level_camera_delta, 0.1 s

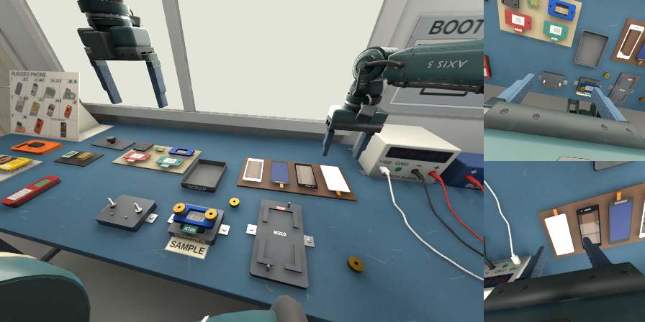R 273 234 379, 0 100 -1, -98 1 20, 70. L -228 90 367, 0 100 0, 97 0 -23, 110. Base. Head 13 35. Camera 348, 0 57 82, 100 0 0

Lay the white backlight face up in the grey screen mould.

R511533506500500500500 L500500500
